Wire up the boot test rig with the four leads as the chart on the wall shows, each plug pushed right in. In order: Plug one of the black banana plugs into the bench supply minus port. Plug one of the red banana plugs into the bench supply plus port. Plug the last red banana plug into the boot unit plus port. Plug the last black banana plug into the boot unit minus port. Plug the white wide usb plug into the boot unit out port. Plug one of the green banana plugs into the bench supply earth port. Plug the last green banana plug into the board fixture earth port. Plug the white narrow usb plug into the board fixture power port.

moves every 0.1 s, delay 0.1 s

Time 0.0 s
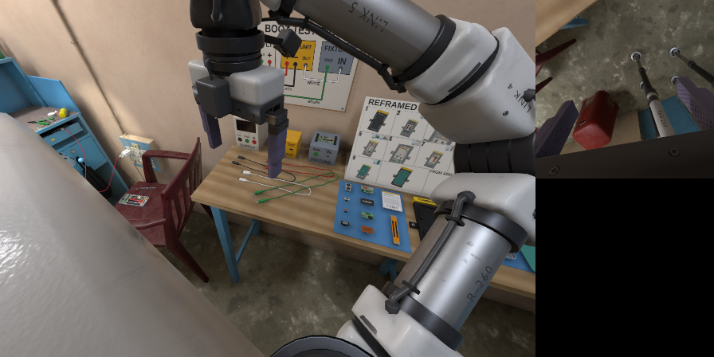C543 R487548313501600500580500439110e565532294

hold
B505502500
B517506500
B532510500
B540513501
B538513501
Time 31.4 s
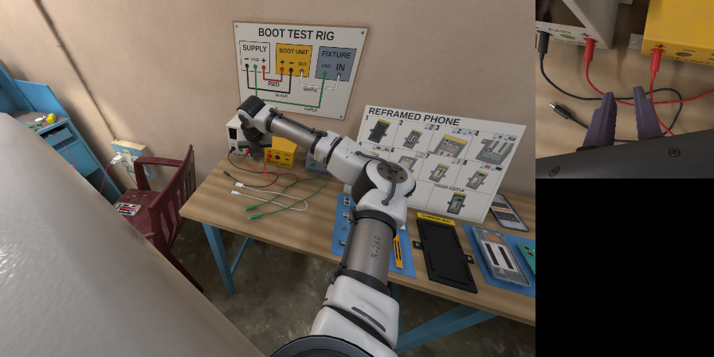C543 R481613406493591540598499519020e551572321

R451511492502463503500e491517505
R454520492503468503500
R463524494503477502500
R474523496503486502500
R487515498
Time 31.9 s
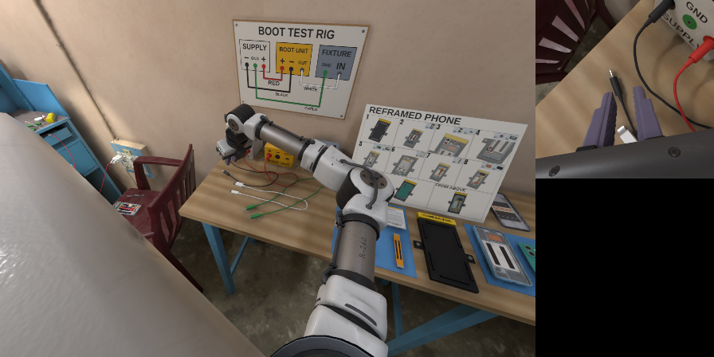C543 R459621402469589534574500567020e546582324

hold
hold
hold
R499507502500498500500
R497515504500495500500
R497519504500495500500
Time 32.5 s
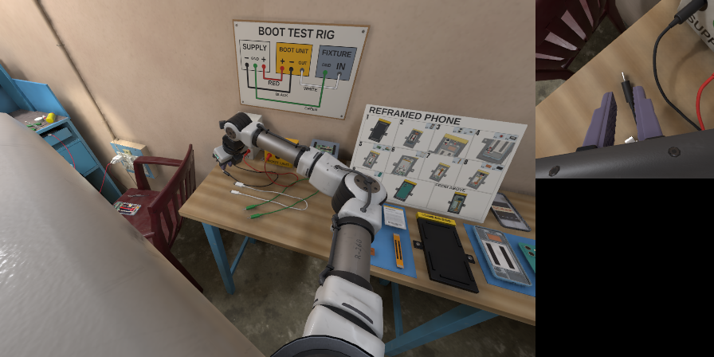C543 R457624402467588533572500570020e546584324

R498518502500497500500e497506501
R500515501
R500512500
R501508500
R500504500
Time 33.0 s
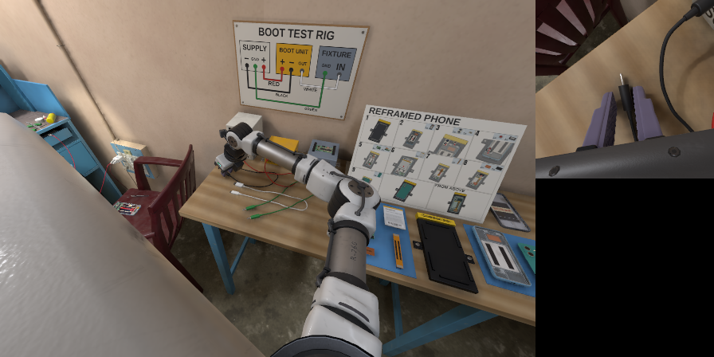C543 R456634403465588532568501573020e544588324

hold
R500501500500499500480
hold
R500501500500500500500
hold
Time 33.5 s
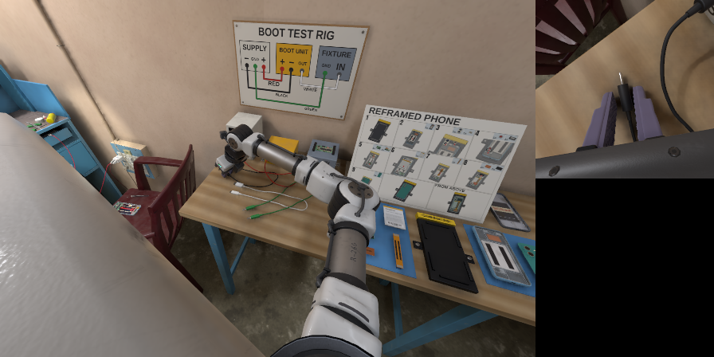C543 R457634404465588532568500574018e545589324

hold
hold
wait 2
R504489500499503499500
R509477500498506499500
R517465499498511499500
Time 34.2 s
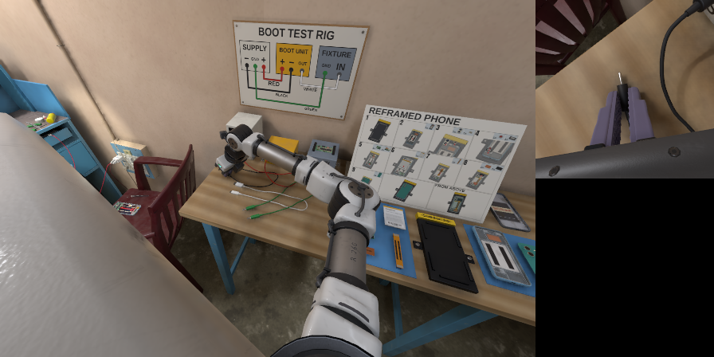C543 R457632403467589532570500572010e545586324

R525462498497516498500e512473496
R536466497496525497500e514471494
R545475496496532497500e517473491
R548486495498536498500
R549496495500538498500
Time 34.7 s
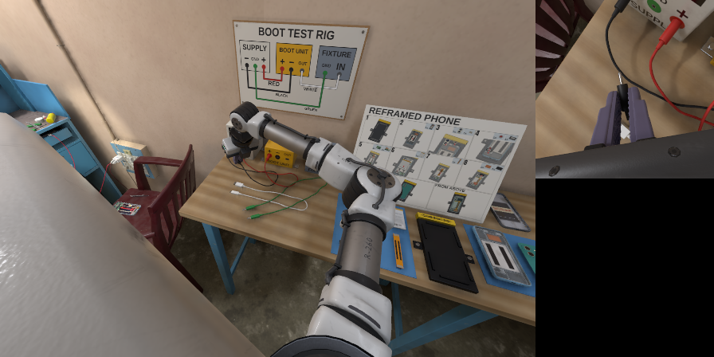C543 R474616402484591537592501538010e553574320

R548505496502538498500
R546511498503537498500e515496490
R540516505504532499500e508501495
R532518513505525500500e501504500
R521517518504516500500
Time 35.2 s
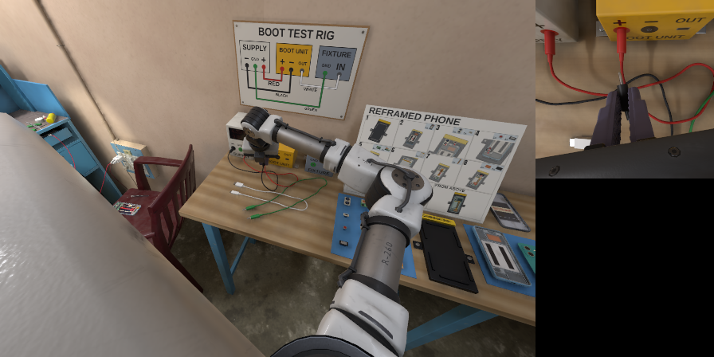C543 R497620402511590543598499478010e559574317

R511512517502509500500
R504506511
R501503504
hold
hold
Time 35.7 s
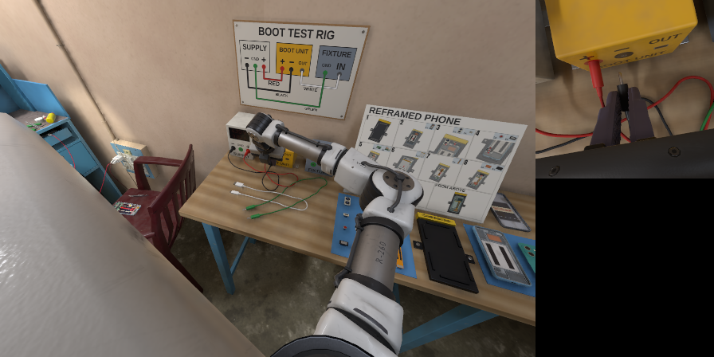C543 R501625407516589544594500467010e557575318

R504500502501500500500
R508500503
R508500504
R505500505
R502500505
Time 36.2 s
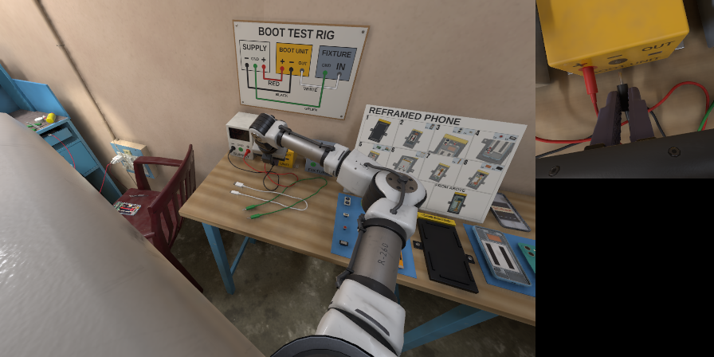C543 R504625409516588544594500467010e558576317

R501500505
R501500504
R502500505
R503500506
R503500507
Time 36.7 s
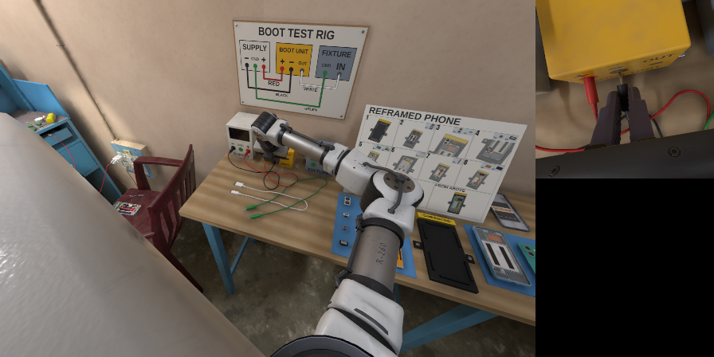C543 R505625411515588544594500467010e557576318

R505500508501500499500
R506500510502501499500
R507500510e498496501
R508500512503501499500
hold
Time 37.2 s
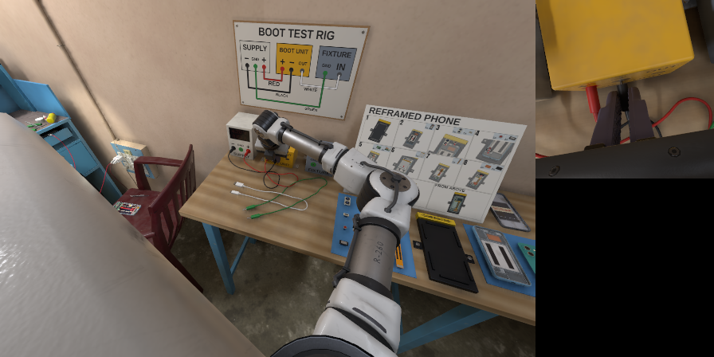C543 R506625414515589544594500467010e556576319

hold
hold
R503500504501500500500
R500499501501500500510
hold
R500499501
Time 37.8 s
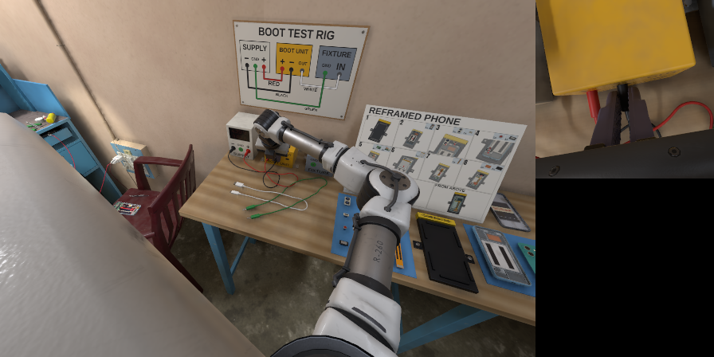C543 R505625414515588544594500467010e556576319

hold
R500500500500500500500
hold
R499498499
R498490496500498500500
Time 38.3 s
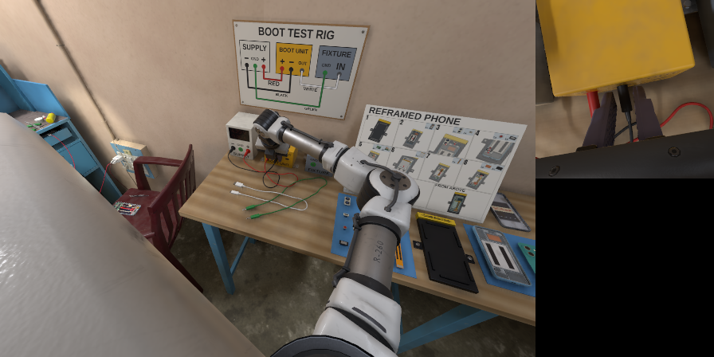C543 R506624414515588545594500467020e556575319

R495480490499495499500
R489475480496484499500
R481476471492472499500e513486490
R476484471491463499500
R473492476492459500504
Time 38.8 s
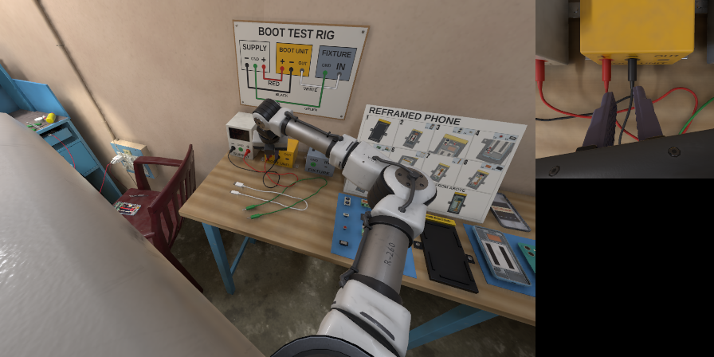C543 R499614404502591540600497501020e560570315

R471498481494458501500
R471500483496458503500e502512499
R470502483499458504500e502514500
R470505483502458505500e502518500
R467511482504460506500e500524500
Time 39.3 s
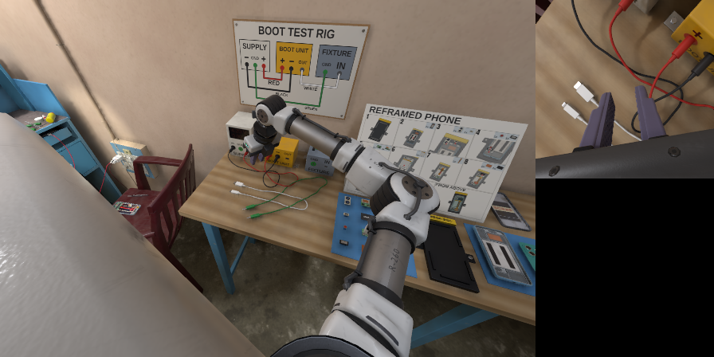C543 R483615395473592527573501569024e562578315

R466521480505463506500e499529500
R470522483505473505500
R478523487504483503500
R488514493502492502500
hold
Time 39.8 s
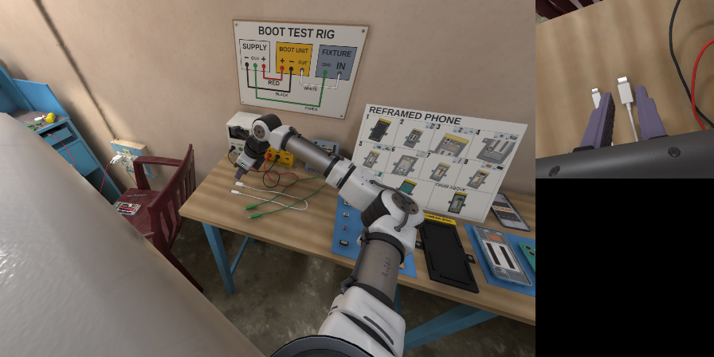C543 R471623388457588519539499592024e561587315

hold
hold
R500508501
R500515502499500500500
R499520502
R499518501
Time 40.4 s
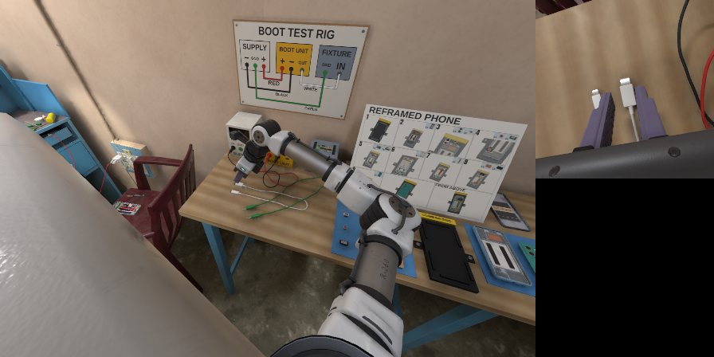C543 R471627388456588518538500592024e561590315

R499516500
R500512500
R500507500
R500504500
hold
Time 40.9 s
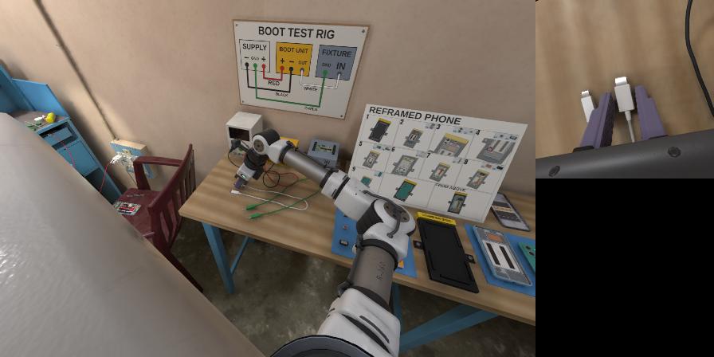C543 R470634388456588518538500592024e560594314

hold
R500501500500500500476
hold
hold
hold
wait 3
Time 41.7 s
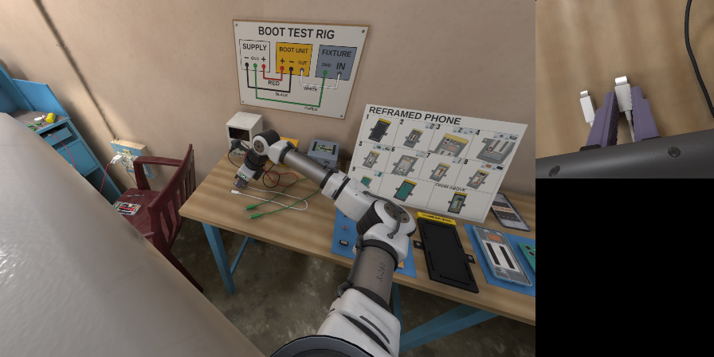C543 R471634388456588518538500592015e560594314

hold
R504490500499503499500e501490501
R509477502498507498500e503481501
R517465504497514497500e506472500
R523463506495521496500
R529469508495528495500
R532478509495534494500
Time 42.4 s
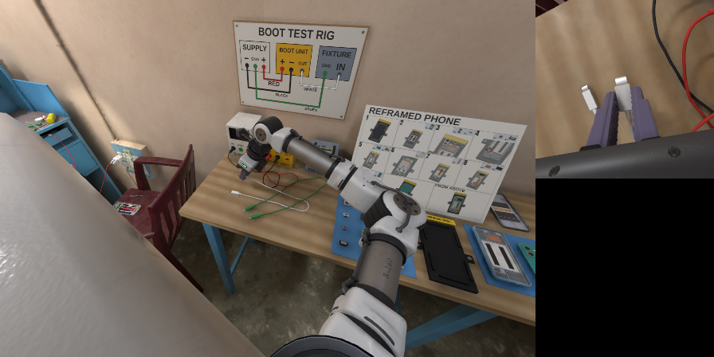C543 R478621390465591522559503581015e563583314

R534488508497537495500e508476494
R534493508499538495500e507478494
R534498508501538496500e506483494
R533502508502538497500e504488496
R533507509505538499500
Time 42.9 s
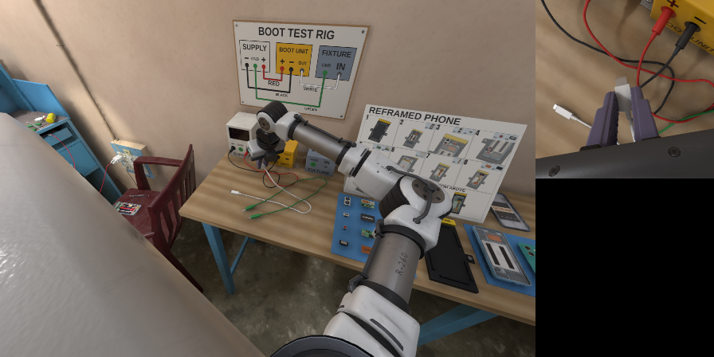C543 R495615394491594534596499529015e566572311

R532509510507538500500
R529514515508533500500
R525515520507527500500e496505504
R517514521505518500500e493504506
R511511518503510500500e493504506
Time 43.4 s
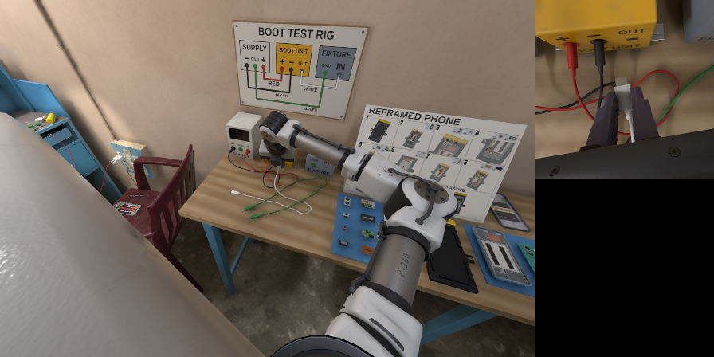C543 R510623402513589543596499472015e565575312

R505506511502504500500e495503504
R501502504
hold
hold
hold
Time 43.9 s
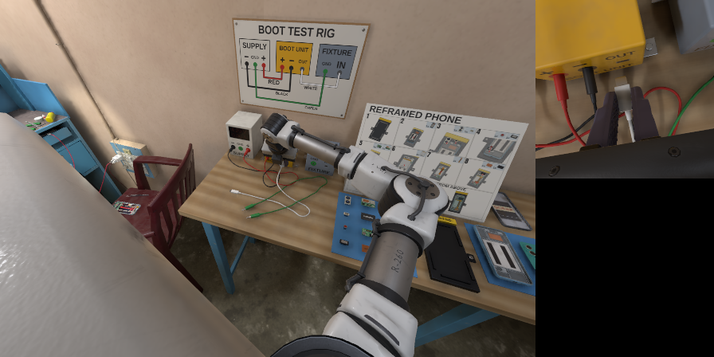C543 R511623405516588544594500467015e564574313

hold
R503500502
R506500504500501500500
R507500506
R505500505
R503500505
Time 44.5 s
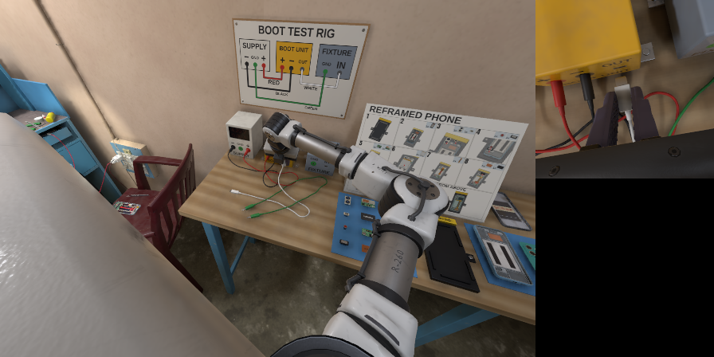C543 R514623407516588544594500466015e564575313

R502500504
R501500505
R502500505
R502500505501500500500
R503500506
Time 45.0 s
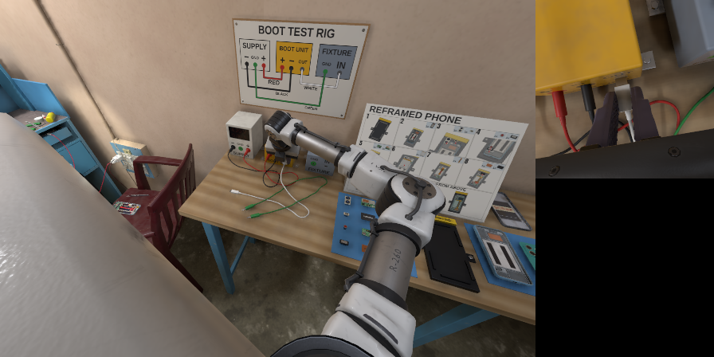C543 R514623409516588544594500466015e563575313

R504500508
R506500509502500499500
R506500511503501499500
R507500512504501499500
R507500511
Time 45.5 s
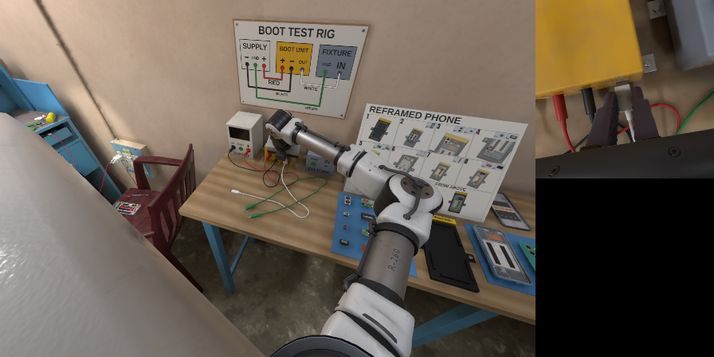C543 R515623411516589544594500466015e563575314

hold
R506500508
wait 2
R503500505501500499500
R500500502500500500510
R500500501500500500509
hold
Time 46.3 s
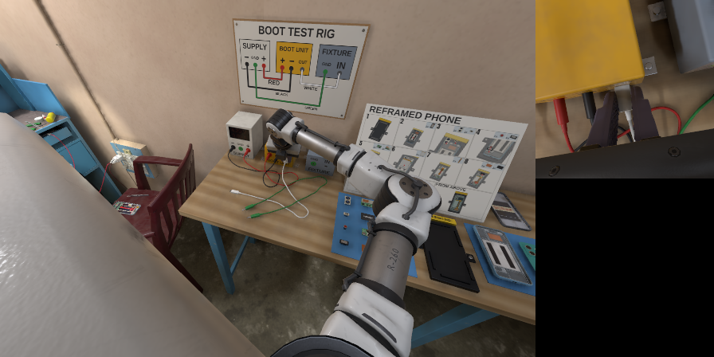C543 R515623411515589543594500466015e562576314

R500501501
R499499500e499496501
R498490496500499500500e501491499
R496480491498495499500e502487498
R492476480493482496500e506485494
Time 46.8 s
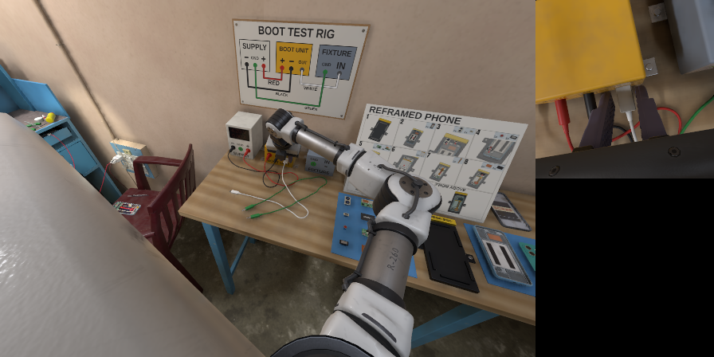C543 R515621410515589544595500467024e563573313

R487478471488470494500e508485492
R485486468486462494500e507489493
R483492471486460495495e504495496
R483498473486459497500e502500498
R482499474487458499500e501502499
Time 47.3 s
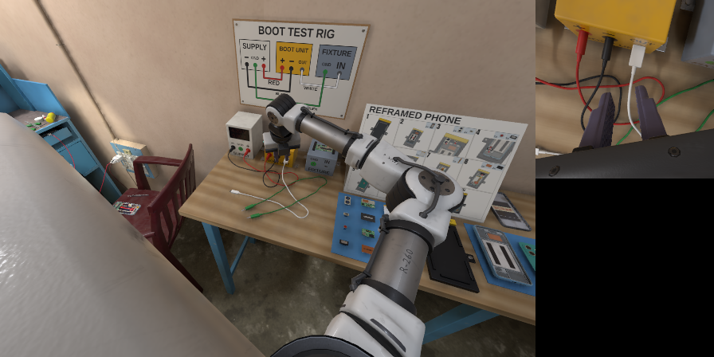C543 R508613398504595532598490517024e565568311

R483500474489458501500
R482500475491458503500
R482500475492458505500
R482500475493458506500e500511501
R482500475495458508500e499513502
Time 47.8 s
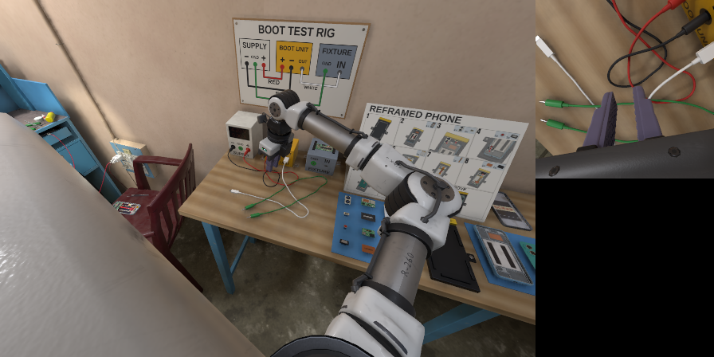C543 R498612383484598509554501584019e566573311

R482500474496458510500e500518501
R482503474498458512500e500521501
R481505473499459514500e499524500
R480511471500461515500e500530498
R479516471502465515500e499530498
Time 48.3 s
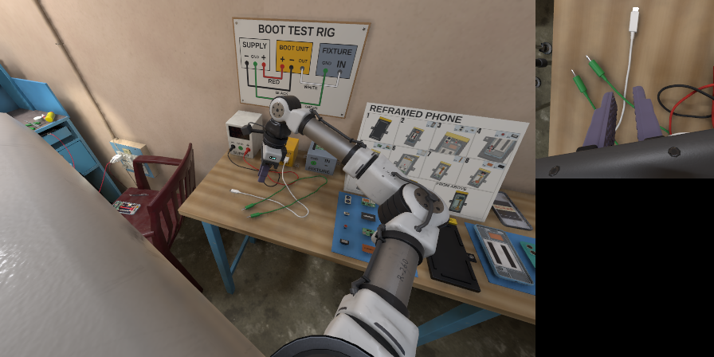C543 R489615370467593486483508598019e566585311

R483523474502473512500
R487520481501482509500
R493514489
R497506496500498502500
hold
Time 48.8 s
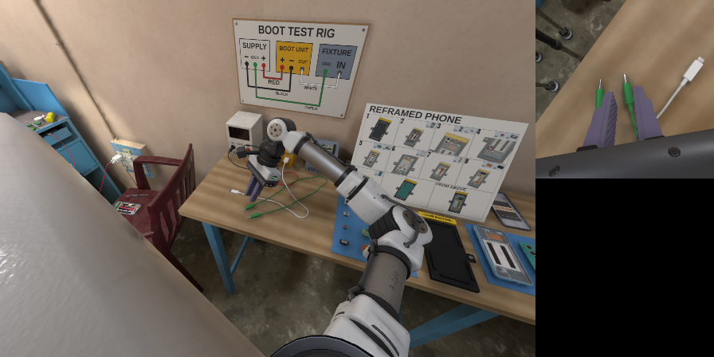C543 R482623360459588476450501586019e566595310

R500500500500500500500
R500501500
R499507500500501499500
R498515500
R497519500501502500500
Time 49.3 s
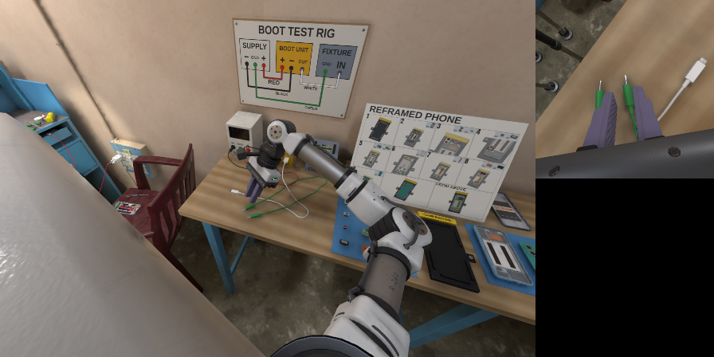C543 R482625360459588476450501587019e566596309

R498519500
R499516499e502504497
R500513500e500503499
R500508500
R500504500
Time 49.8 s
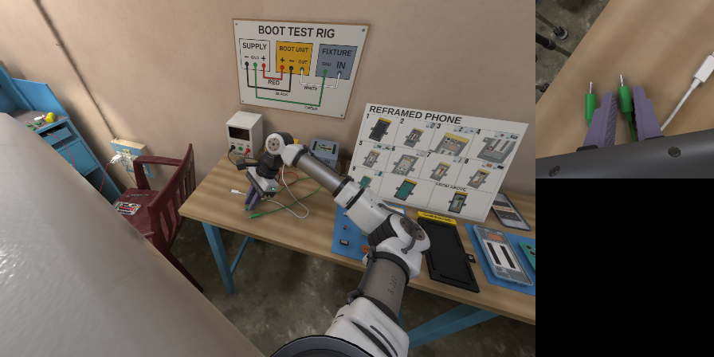C543 R481632360459588477451500587019e566599308

hold
hold
R501501500500500499480
hold
hold
hold
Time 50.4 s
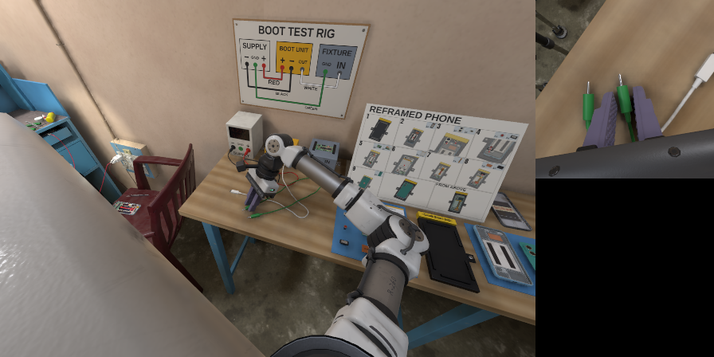C543 R481633360459589478451500587020e566600308

hold
R500501500499500500500
hold
hold
R498489503500503498500
